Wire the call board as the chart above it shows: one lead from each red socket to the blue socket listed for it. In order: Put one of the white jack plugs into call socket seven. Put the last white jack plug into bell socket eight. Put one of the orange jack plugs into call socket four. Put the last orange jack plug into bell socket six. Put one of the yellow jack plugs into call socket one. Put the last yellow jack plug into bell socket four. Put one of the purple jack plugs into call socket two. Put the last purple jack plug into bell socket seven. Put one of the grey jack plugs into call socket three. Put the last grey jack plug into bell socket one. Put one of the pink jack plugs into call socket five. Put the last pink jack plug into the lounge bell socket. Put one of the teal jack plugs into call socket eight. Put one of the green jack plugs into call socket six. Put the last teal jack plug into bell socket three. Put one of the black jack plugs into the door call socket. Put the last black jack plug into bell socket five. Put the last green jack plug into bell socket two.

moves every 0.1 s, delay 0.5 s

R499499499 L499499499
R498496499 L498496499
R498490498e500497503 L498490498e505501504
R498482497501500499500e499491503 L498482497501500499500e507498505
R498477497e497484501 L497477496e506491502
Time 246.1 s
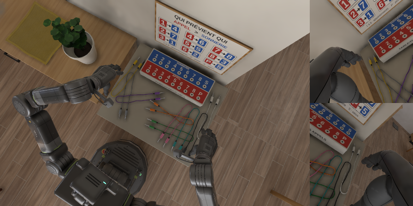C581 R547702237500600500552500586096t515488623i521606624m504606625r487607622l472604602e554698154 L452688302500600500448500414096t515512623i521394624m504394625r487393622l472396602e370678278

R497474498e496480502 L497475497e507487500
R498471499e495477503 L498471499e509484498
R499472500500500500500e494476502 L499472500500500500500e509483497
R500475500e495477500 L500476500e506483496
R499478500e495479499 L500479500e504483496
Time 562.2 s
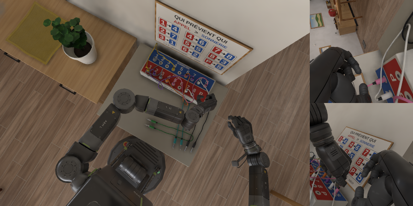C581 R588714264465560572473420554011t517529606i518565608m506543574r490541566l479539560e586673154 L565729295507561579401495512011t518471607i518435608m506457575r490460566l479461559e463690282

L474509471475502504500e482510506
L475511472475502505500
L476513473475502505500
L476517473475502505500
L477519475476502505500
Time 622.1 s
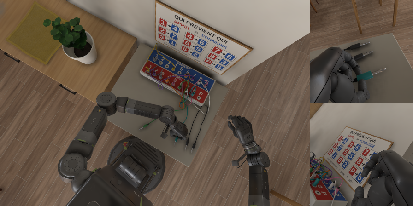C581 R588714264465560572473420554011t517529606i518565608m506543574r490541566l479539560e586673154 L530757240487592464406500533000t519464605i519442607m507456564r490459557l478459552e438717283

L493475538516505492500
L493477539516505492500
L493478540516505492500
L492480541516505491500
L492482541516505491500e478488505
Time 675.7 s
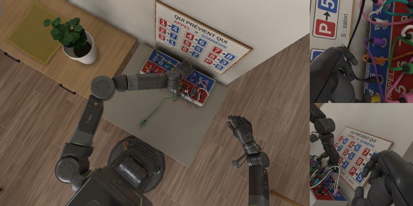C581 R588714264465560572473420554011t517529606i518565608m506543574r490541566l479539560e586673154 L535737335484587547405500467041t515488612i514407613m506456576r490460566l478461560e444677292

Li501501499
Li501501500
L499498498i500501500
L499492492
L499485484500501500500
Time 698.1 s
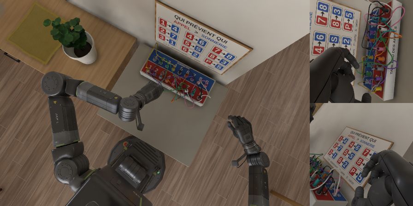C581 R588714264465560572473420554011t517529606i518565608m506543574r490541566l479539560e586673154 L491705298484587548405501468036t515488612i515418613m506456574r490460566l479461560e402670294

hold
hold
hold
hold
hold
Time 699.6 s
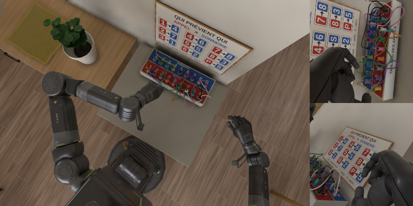C581 R588714264465560572473420554011t517529606i518565608m506543574r490541566l479539560e586673154 L491705298484587547405500468036t515488612i515418613m506456574r490460566l479461560e402670294

done
